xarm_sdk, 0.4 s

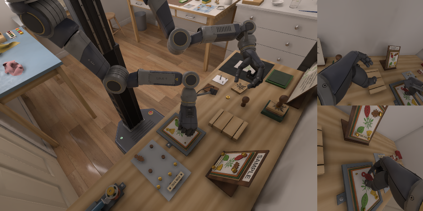R 516 -21 850, -12 -12 -99, 73 -69 0, 10, tips 15 28 125, 15 63 126, 7 43 68, -10 41 61, -21 40 55. L 596 242 1000, 1 -80 -60, -100 -1 0, 40, tips 15 -20 124, 24 -74 126, 7 -75 126, -10 -40 66, -22 -39 60. Base. Camera 723 -316 1484, -50 39 -77, 71 70 -11
right.set_servo_cartesian([515.9, -21.2, 849.6, -179.9, 9.9, 46.8])
right.set_gripper_position(87)
right.move_thumb(14.9, 28.2, 124.6)
right.move_index(15.5, 62.7, 126.0)
right.move_middle(6.7, 43.4, 68.0)
right.move_ring(-9.7, 40.7, 60.8)
right.move_little(-21.3, 40.1, 55.0)
left.set_servo_cartesian([595.9, 242.2, 999.9, -179.9, -53.0, -89.3])
left.set_gripper_position(353)
left.move_thumb(15.0, -19.7, 124.2)
left.move_index(23.8, -74.4, 125.6)
left.move_middle(6.8, -74.7, 125.8)
left.move_ring(-9.8, -40.0, 66.3)
left.move_little(-21.5, -38.7, 59.8)
base.move(0.0, 0.0, 0.0)

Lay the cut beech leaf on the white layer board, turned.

right.set_servo_cartesian([517.2, -0.9, 840.1, -180.2, 11.3, 28.0])
right.set_gripper_position(0)
right.move_thumb(15.2, 34.5, 123.6)
right.move_index(16.1, 57.4, 124.2)
right.move_middle(6.6, 43.3, 68.5)
right.move_ring(-9.8, 40.8, 60.6)
right.move_little(-21.0, 40.1, 55.0)
left.set_servo_cartesian([595.7, 242.3, 999.9, -179.9, -53.0, -89.3])
left.set_gripper_position(354)
left.move_thumb(15.1, -19.6, 124.2)
left.move_index(23.7, -74.5, 125.5)
left.move_ring(-9.9, -39.9, 66.2)
left.move_little(-21.2, -39.2, 59.5)
